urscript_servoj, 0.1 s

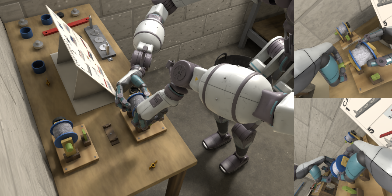R joints 59 49 -55 110 45 1 97, 697 -16 117, 5 100 -2, 100 -5 -1, 53, tips 21 22 152, 30 96 154, 5 93 154. L joints 130 42 -115 119 49 -66 92, 701 89 107, 0 0 -100, -100 -1 0, 5, tips 24 -39 132, 27 -74 135, 9 -56 79. Torso joints 421. Base. Camera 996 577 933, -32 -56 -76, -89 46 3
servoj([1.0311, 0.8481, -0.9664, 1.9154, 0.7773, 0.0185, 1.6909]) # right
rq_move(142) # right
set_thumb([0.021, 0.022, 0.152]) # right
set_index([0.030, 0.096, 0.154]) # right
set_middle([0.005, 0.093, 0.154]) # right
servoj([2.2606, 0.7246, -2.0122, 2.0812, 0.8542, -1.1596, 1.6051]) # left
rq_move(243) # left
set_thumb([0.024, -0.039, 0.132]) # left
set_index([0.027, -0.074, 0.135]) # left
set_middle([0.009, -0.056, 0.079]) # left
set_torso([0.421])
set_base([0.000, 0.000, 0.0000])

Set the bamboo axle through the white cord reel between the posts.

servoj([1.0290, 0.8467, -0.9728, 1.9082, 0.7763, 0.0266, 1.6902]) # right
rq_move(174) # right
set_thumb([0.023, 0.049, 0.147]) # right
set_index([0.029, 0.074, 0.151]) # right
set_middle([0.006, 0.084, 0.152]) # right
servoj([2.2462, 0.6959, -2.0071, 2.0701, 0.8508, -1.1671, 1.6226]) # left
rq_move(255) # left
set_thumb([0.026, -0.053, 0.126]) # left
set_index([0.030, -0.058, 0.126]) # left
set_torso([0.425])
set_base([0.000, 0.000, 0.0002])
